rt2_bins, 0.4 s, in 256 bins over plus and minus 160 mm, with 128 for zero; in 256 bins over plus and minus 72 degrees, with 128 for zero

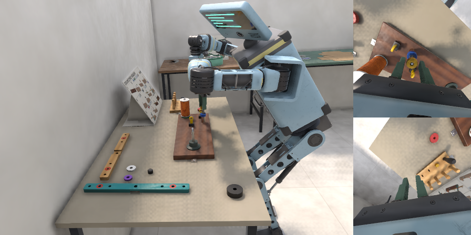R 411 -340 211, 0 1 -100, 50 87 0, 20. L 387 37 119, 0 0 -100, -33 94 0, 36. Base. Camera 420 1377 617, 8 -92 -38, -100 -5 -7

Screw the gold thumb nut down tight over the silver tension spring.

0 128 128 128 128 128 128 209 128 128 128 128 128 206 171 128 128 128
